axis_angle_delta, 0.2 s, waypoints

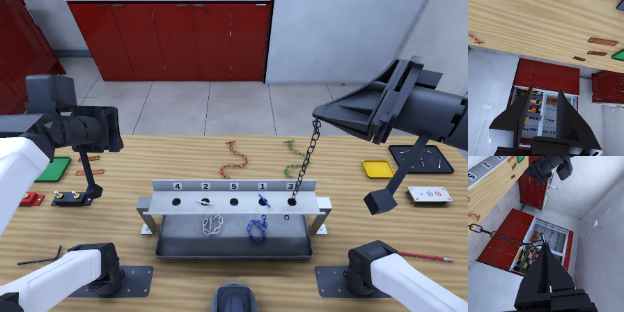R 192 -128 1211, 62 78 -11, -34 39 85, 2. L 328 311 993, 75 0 -66, 2 100 1, 47. Head 0 50. Camera -83 0 1441, 64 0 -76, 0 -100 0

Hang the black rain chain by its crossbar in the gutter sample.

right position: 0.4 0.0 -4.3; rotation: -0.55 0.81 -0.19 7.0; gripper: 0.0
left position: 0.1 -0.1 0.0; rotation: -0.69 -0.66 -0.30 0.3; gripper: 4.7
